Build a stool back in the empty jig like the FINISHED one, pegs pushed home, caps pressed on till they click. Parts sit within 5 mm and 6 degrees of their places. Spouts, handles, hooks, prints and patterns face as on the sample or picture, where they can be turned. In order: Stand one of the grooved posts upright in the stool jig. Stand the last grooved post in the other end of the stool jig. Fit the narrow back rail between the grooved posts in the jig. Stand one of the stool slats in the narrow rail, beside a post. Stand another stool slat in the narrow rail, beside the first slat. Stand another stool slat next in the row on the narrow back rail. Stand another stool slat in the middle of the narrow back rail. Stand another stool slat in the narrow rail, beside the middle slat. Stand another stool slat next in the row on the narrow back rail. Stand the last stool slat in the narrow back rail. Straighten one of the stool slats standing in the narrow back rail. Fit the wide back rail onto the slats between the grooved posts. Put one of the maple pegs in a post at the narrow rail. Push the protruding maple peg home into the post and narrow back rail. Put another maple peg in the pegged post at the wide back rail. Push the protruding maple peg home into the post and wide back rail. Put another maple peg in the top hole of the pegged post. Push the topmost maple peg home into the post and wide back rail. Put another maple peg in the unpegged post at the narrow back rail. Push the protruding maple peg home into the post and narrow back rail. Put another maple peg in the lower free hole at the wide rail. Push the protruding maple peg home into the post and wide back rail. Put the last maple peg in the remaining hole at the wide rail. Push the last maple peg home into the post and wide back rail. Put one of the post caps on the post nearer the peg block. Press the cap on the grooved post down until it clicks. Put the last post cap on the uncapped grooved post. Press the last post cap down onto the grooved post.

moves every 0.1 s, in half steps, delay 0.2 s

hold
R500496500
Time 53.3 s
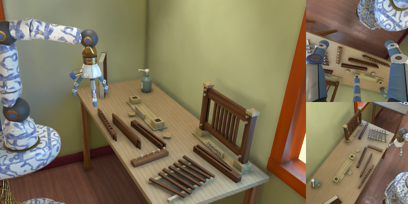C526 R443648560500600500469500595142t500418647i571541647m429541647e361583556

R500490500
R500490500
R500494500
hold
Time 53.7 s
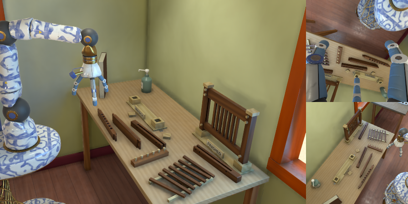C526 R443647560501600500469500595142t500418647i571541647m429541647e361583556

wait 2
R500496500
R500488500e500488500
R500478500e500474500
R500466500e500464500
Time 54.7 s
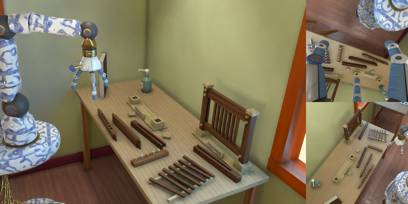C526 R443639560501600500469500595142t500418647i571541647m429541647e361576556

R501460498e500458500
R500460500e500458500
R500458500e500458500
R500456500e500458500
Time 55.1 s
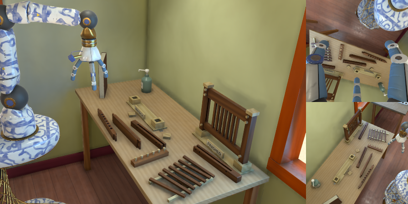C526 R443629559501600500469500595142t500418647i571541647m429541647e361567556

R500458500e500458500
R500458500e500458500
R500460500e500458500
R500458500e500458500
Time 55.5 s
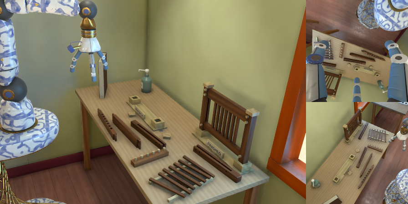C526 R443619560501600500469500595142t500418647i571541647m429541647e361557556

R500458500e500458500
R500458500e500458500
R500458500e500458500
R500460500e500458500
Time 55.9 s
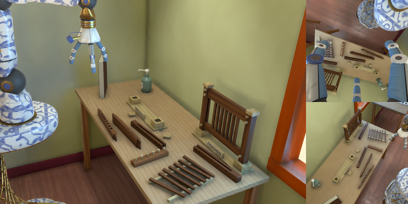C526 R443611560501600500469500595142t500418647i571541647m429541647e361548556

R500468500e500458500
R500480500e500468500
R500492500
hold
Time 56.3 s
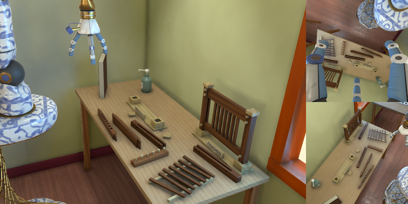C526 R443602560501600500469500595142t500418647i571541647m429541647e361539556

hold
hold
hold
R500498500 B501501500
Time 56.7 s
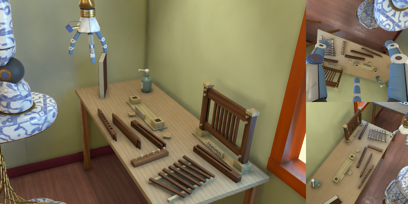C526 R443601560501600500469500595142t500418647i571541647m429541647e361537556

B506502500
B512505500
B519508500
B526511500
B532513500
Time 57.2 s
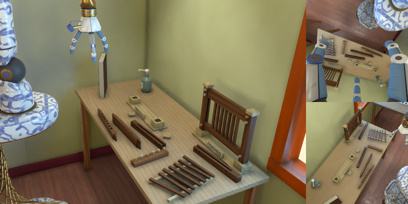C526 R445601561501600500469500595142t500418647i571541647m429541647e363537558

B536515500
B540517500
B543518500
B545519500
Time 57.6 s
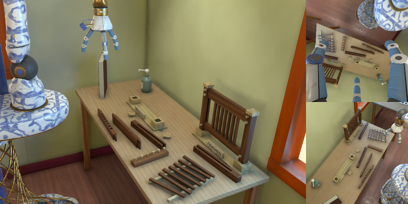C526 R456601571501600500469500595142t500418647i571541647m429541647e374537568

B546519500
B546519499
B545519499
B543518500
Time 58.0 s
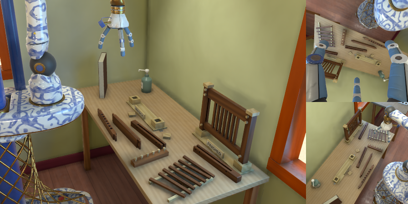C526 R472601585501600500469500595142t500418647i571541647m429541647e390537581

B539516500
B535515500
B530513500
B525510500
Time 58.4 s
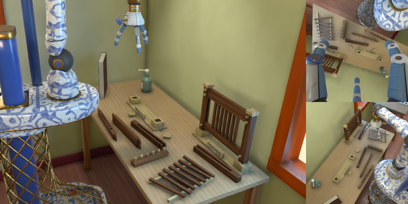C526 R488601598500600500469500595142t500418647i571541647m429541647e406537595

B519507500
B512505500
hold
hold
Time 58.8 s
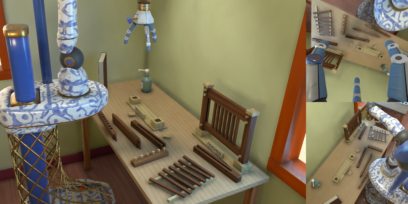C526 R497601606500600500469500595142t500418647i571541647m429541647e415537603

hold
hold
hold
hold
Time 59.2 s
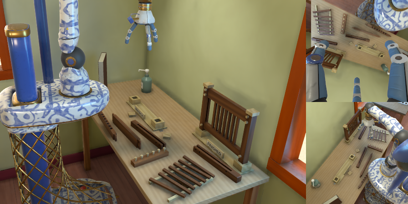C526 R498601606501600500469500595142t500418647i571541647m429541647e416537603

hold
hold
R500510504500494500500
R501524507498488499500
R499548511497480501500
